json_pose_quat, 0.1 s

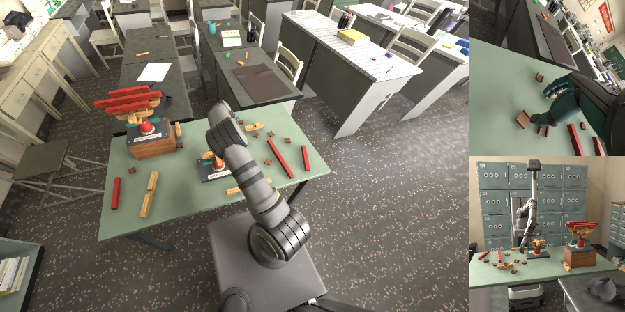R 644 -43 113, 0 1 -100, 70 -72 -1, 47, tips 13 9 104, 17 69 106, 4 70 105. Base. Head -17 55. Camera 9 138 767, 55 -17 -82, -30 -96 0
{"arm": {"position": [0.644, -0.043, 0.113], "rotation": [0.004, -0.926, -0.377, 0.000], "gripper": 0.047, "thumb": [0.013, 0.009, 0.104], "index": [0.017, 0.069, 0.106], "middle": [0.004, 0.070, 0.105]}, "base": [0.000, 0.000, 0.000], "head": [-0.300, 0.958]}

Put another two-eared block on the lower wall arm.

{"arm": {"position": [0.668, -0.066, 0.081], "rotation": [-0.002, -0.950, -0.311, 0.000], "gripper": 0.048}}
